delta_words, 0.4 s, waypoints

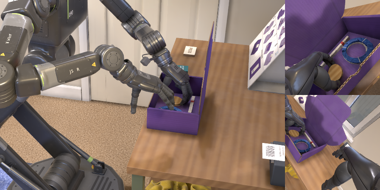R 44 749 1215, 13 99 2, 97 -14 19, 95, tips 15 -8 124, 21 102 126, 4 102 126, -13 102 121, -28 100 105. L 141 884 1489, 0 100 0, -89 0 46, 49, tips 15 -12 125, 24 -77 125, 6 -76 125, -10 -43 56, -22 -42 51. Base. Camera 1662, 1 50 86, 100 -2 0

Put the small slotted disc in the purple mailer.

R right 0 tipaway 0 close 1t500501500i500499500m500500500r500499500l500501500 L up 12 tipaway 0 open 1t500501500i500499500m500499500r500500500l500500500 B500500500
